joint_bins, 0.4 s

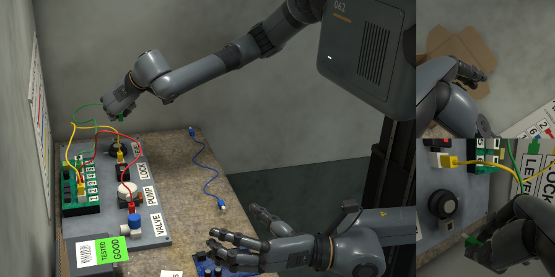R joints -6 52 -13 103 5 -67 -2, 485 -533 134, -13 -75 -65, 93 13 -33, 0, tips 31 34 124, 24 57 125, 6 44 66, -13 40 58. L joints -30 30 -26 119 19 16 84, 446 137 218, 47 -88 8, -88 -47 -4, 96, tips 17 13 122, 29 -106 123, 6 -107 125, -18 -107 121. Torso joints 792. Base. Camera 788 773 788, -36 -80 -49, -92 40 2

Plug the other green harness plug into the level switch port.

141 115 107 90 88 148 145 0 128 128 128 128 128 128 128 128 128 128 128 128 128 128 128 128 128 128 128 255 128 128 128 128 128 128 128 128 128 128 128 128 128 128 128 128
